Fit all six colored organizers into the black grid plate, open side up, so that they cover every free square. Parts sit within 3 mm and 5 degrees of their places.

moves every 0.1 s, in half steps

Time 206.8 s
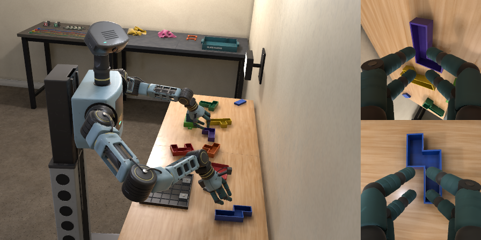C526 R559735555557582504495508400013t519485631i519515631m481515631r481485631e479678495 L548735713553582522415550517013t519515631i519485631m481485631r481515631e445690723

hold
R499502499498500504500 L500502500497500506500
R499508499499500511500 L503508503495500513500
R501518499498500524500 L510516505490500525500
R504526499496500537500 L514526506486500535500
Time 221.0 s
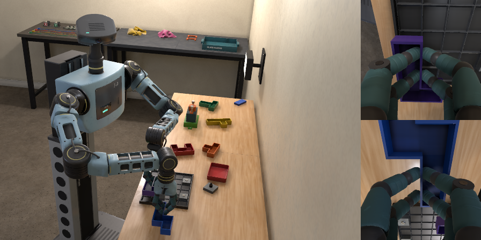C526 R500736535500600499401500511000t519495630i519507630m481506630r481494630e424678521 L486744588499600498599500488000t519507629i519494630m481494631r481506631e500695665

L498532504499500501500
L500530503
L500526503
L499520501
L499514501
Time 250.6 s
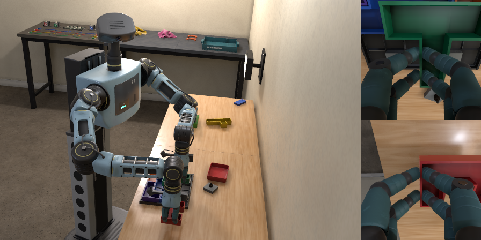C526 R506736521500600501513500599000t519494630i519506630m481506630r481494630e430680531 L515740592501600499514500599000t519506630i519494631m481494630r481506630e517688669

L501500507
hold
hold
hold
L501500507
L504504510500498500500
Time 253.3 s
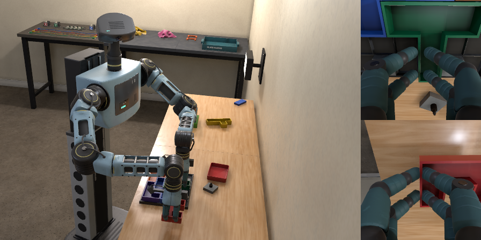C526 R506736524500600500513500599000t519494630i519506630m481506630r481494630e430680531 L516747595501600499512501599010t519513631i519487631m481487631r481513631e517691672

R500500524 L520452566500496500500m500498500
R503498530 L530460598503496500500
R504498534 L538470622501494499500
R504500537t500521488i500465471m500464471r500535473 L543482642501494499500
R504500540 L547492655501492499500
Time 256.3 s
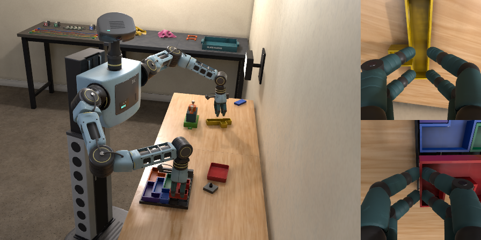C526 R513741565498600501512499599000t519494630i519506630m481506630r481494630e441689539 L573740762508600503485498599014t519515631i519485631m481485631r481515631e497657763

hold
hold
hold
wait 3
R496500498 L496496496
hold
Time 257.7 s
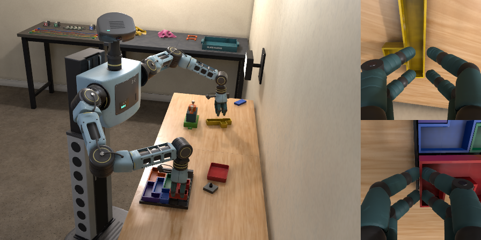C526 R512742565498600501512499599000t519494630i519506630m481506630r481494630e441689539 L574740764508600504484498599014t519515631i519485631m481485631r481515631e498658762

R499524496 L507524507497500508500
R499530499 L508534509495500510500
R497532500 L508540509495498510500
R497530500 L507540507497498508500
R497526500 L504534504t500496500i500505500m500504500r500496500
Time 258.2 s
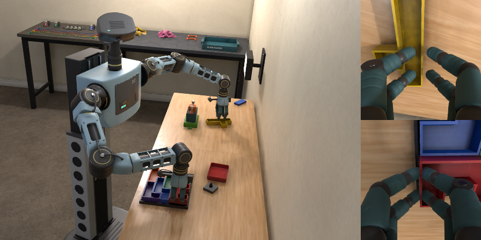C526 R513748565499600502512499599000t519494630i519506630m481506630r481494630e441691539 L576747766501600500483500599014t519515631i519485631m481485631r481515631e504665759

R497520500 L501526501500500503500
R497516500 L499518501t500496500i500505500m500504500r500496500
Lt500496500i500505500m500504500r500495500
Lt500496500i500505500m500504500
Lt500496500i500505500m500504500r500496500
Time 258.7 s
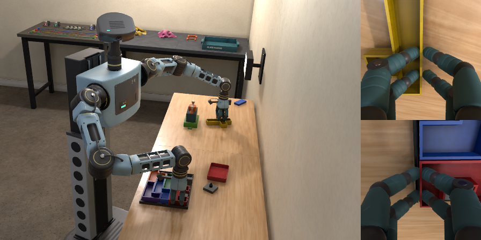C526 R512750565499600502512498599000t519494630i519506630m481506630r481494630e440692540 L576751766500600500483500599002t519509631i519492631m481490631r481510631e505668757

Lt500495500i500501500m500504500r500495500
Lt500499500i500502499m500501500r500499500
Lt500490495i500517491m500515492r500485492
Rt500511495i500480488m500480488r500520489 Lt500481488i500532479m500529481r500472481
R499500499t500501500i500501500m500501500r500501500 Lt500475483i500539469m500537471r500463471
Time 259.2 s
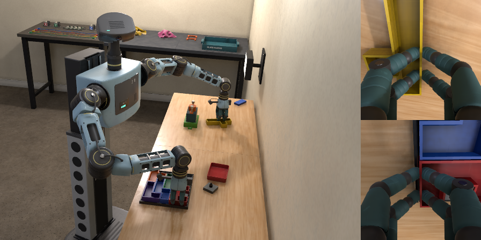C526 R512751565499600502512498599000t519493630i519506630m481506630r481493630e440692540 L576751766500600500483500599000t519507630i519493631m481493630r481507630e506668757

R499496499499500499500t500498500i500502500m500502500r500498500 L499498499r500465473
R497488500496500493500t500496500i500504500m500504500r500496500 Lm500535473
R496474498492500480500t500494500i500505500m500506500r500494500
R494456500489500461500t500493500i500506500m500507500r500493500
R492444500484500444500t500488500i500512500m500512500r500488500
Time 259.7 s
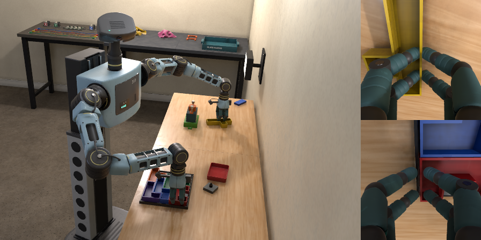C526 R513747565508600498512501599009t519487630i519512631m481513631r481488630e437691538 L577751766500600500483500599000t519506630i519494631m481494630r481506630e505668757

R490438501480500434500t500479500i500522500m500522500r500478500
R491442502482500435500t500470501i500531501m500531501r500469501
R493454504485500448500t500465500i500538500m500537500r500462500
R496470504490500466500t500468500i500533500m500533500r500465500
Rt500479500i500526499m500525499r500475499
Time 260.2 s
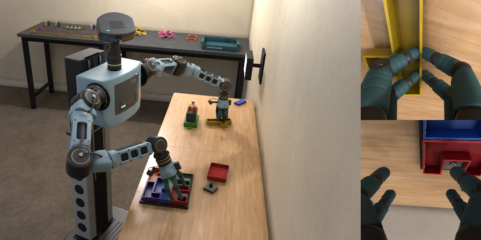C526 R512737565545588486514508599089t519446632i519551632m481551632r481448632e422687533 L576751766500600500483500599000t519506630i519494631m481494630r481506630e506668757

Rt500488499
Ri500507499
hold
Rt500499500
hold
L497492500
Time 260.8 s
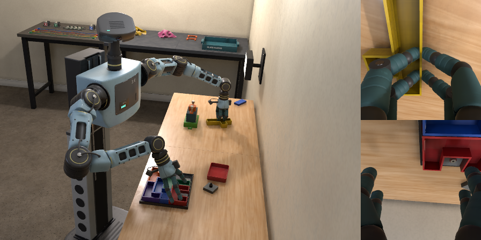C526 R512736565548587485515509598111t519434631i519566631m481566631r481434631e421687533 L576751766500600500483500599000t519506630i519494631m481494630r481506630e506668757

L497482500
L499466499
L499450499
L497432500
L496416498
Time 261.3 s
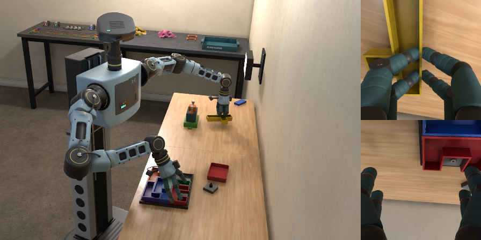C526 R512736565548587485515509598111t519434631i519566631m481566631r481434631e421687533 L577743766500600501483499599000t519506630i519494631m481494630r481506630e504665758

L496406496
L494400487
L489398467
L480400445499502501500
L471410415499504501500
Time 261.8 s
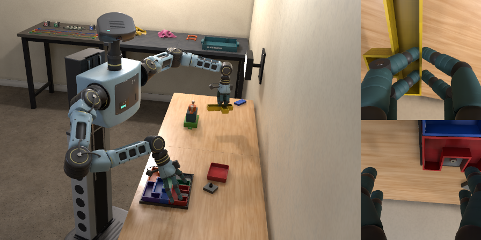C526 R512736565548587485515509598111t519434631i519566631m481566631r481434631e421687533 L575724760500600501484499599000t519506630i519494631m481494630r481506630e499658762

L461424389499506501500
L454448366500508500500
L447470350500508500500
L443494343497508500500t500477486r500465473
L441512340497508500500
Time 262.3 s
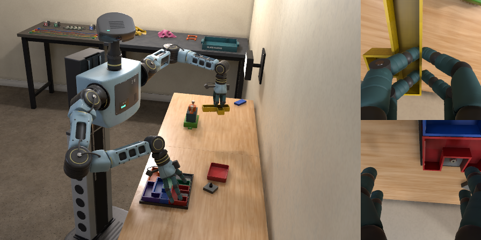C526 R512736565548587485515509598111t519434631i519566631m481566631r481434631e421687533 L565716734501600501488499599000t519506630i519494631m481494630r481506630e495653764

R497498500 L439524342496508501500
L436528341497508503500
L436530341499510501500
L435530340497510500500e555550468
L435532340497510500500e564552458
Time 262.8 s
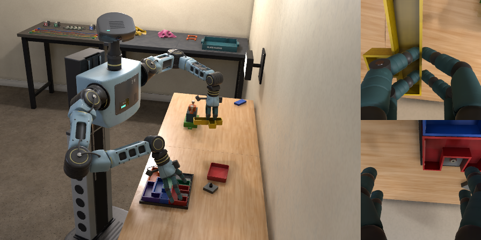C526 R512736565548587485515509598111t519434631i519566631m481566631r481434631e421687533 L553722702500600501495499600000t519506630i519494631m481494630r481506630e502660760

L433530341497508500500e570556444
L433530344497508500500
L432530345497508500500
L430530347497508500500
L429530345497508500500
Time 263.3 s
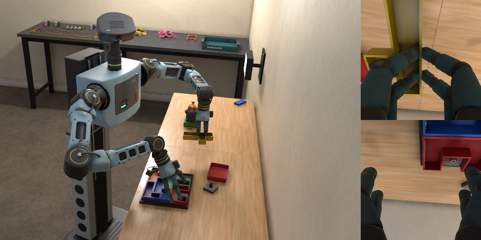C526 R512736565548587485515509598111t519434631i519566631m481566631r481434631e421687533 L539728672501600501500499600000t519506630i519494631m481494630r481506630e516672747

L428528347497508500500
L428530347499508501500
L426530348499510501500e545556359
L426530351499510499500
L426530354499510499500
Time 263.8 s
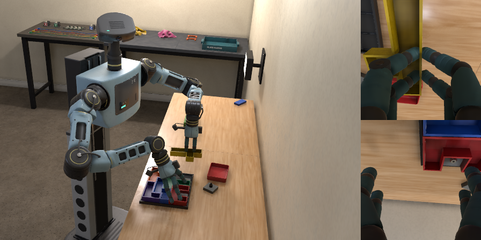C526 R512736565548587485515509598111t519434631i519566631m481566631r481434631e421687533 L525735641501600501506499600000t519506630i519494631m481494630r481506630e526685720

L428528359499508499500
L435526375497506500500
L445524396497506500500
L460518423
L473512449497504500500
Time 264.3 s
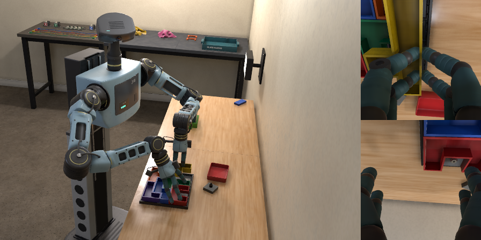C526 R512736565548587485515509598111t519434631i519566631m481566631r481434631e421687533 L513740619501600501510499599000t519506630i519494631m481494630r481506630e525691695

L483506472
hold
hold
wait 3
L500500503
L501500504
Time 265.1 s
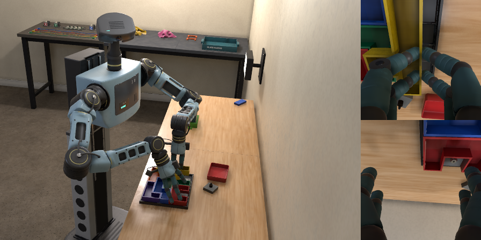C526 R512736565548587485515509598111t519434631i519566631m481566631r481434631e421687533 L512740616501600500511500599000t519506630i519494631m481494630r481506630e524692691

hold
L501500504
hold
hold
L504500510
L508502517
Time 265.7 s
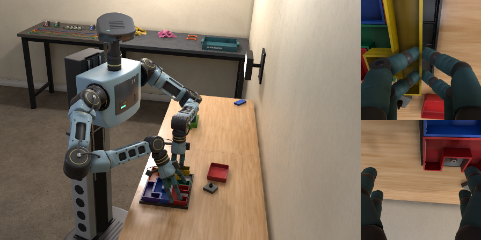C526 R512736565548587485515509599111t519434631i519566631m481566631r481434631e421687533 L512741617501600500511500599000t519506630i519494631m481494630r481506630e524692692

L510504526497502500500
L513504529
L512506527
L510508523499502501500
L505516514
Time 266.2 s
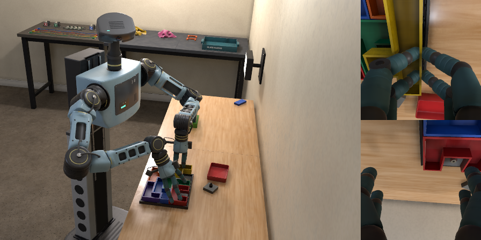C526 R512736565548587485515509599111t519434631i519566631m481566631r481434631e421687533 L515742621501600499512501599000t519506630i519494631m481494630r481506630e525692698

L502522509
L500528503
L500530503
L499530501
L499528501
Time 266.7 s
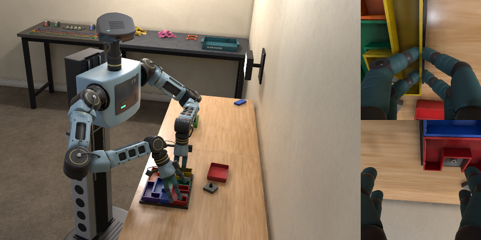C526 R512736565548587485515509598111t519434631i519566631m481566631r481434631e421687533 L515747622500600499513501599000t519506630i519494631m481494630r481506630e524694699

L499522501
L499514501
hold
L499502501
Lt500478486i500538469m500535472
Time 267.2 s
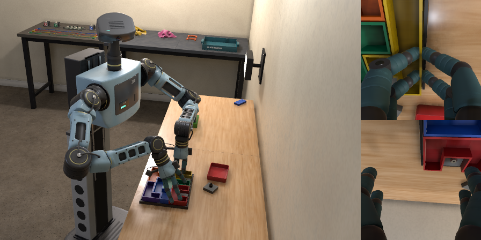C526 R512736565548587485515509599111t519434631i519566631m481566631r481434631e421687533 L515751622500600498513502599000t519506630i519494631m481494630r481506630e523695699

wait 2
Lt500488494i500522487m500520488r500480488
L499498501t500499500i500499500m500500501r500499500
L499492501t500502500i500498500m500498500r500502500
L499482501t500504500i500496500m500496500r500504500
L496466501496504498500t500506500i500494500m500494500r500506500
L492448500490508495500t500507500i500493499m500494499r500507500
L483430496481516488500t500505501i500495500m500496501r500505501e515474519
